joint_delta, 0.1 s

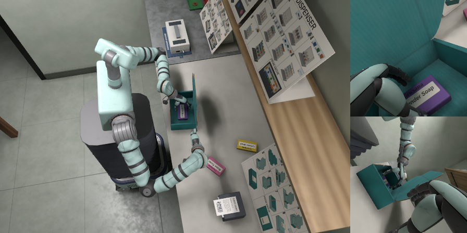R joints 15 49 7 112 137 -93 -42, 412 -243 132, 24 45 -86, -4 89 45, 71, tips 13 -3 105, 18 81 106, 3 81 105. L joints 54 37 -66 131 53 -105 125, 380 4 45, -3 -26 -96, -99 11 0, 61, tips 12 -2 105, 18 -76 105, 4 -76 105. Torso joints 219. Base. Camera 255 -870 1526, 4 49 -87, 99 -16 -4

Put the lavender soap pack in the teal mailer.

R562515463448407525539501t500499500i500501500m500501500 L534501538530588438527511t501506500i500495500m500495500 B500500500
